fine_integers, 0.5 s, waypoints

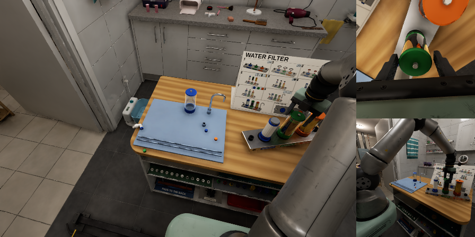R 578 -215 152, 0 0 -100, -65 -76 0, 67. Base. Camera 8 167 712, 63 14 -77, 22 -98 0
57760,-21508,15200,29467,-10885,-82,6738,0,0,0

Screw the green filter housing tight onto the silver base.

57753,-21519,15203,29469,-10976,1,4838,1,7,-1
